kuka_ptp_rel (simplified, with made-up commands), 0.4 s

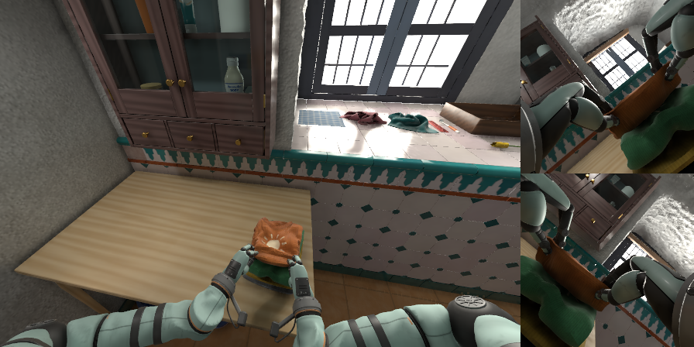R joints 53 30 -101 111 -8 -114 151, 414 -18 908, 76 20 -62, 62 7 78, 3, tips 13 28 105, 18 43 106, 3 44 108. L joints 18 44 -62 116 -49 -56 119, 423 96 908, 72 -31 -62, -61 15 -78, 2, tips 14 -29 105, 18 -44 106, 3 -43 107. Torso joints 312. Base. Head 10 33. Camera 112 16 1457, 79 14 -59, 17 -98 -1

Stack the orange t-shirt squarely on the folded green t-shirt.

R: PTP_REL {A1 -2.94, A2 -1.93, A3 -0.69, A4 -3.84, A5 -3.33, A6 -0.72, A7 1.58}
R: GRIP(0.0)
L: PTP_REL {A1 -1.66, A2 -1.01, A3 -0.88, A4 -3.29, A5 -7.10, A6 0.81, A7 4.93}
L: GRIP(0.0)
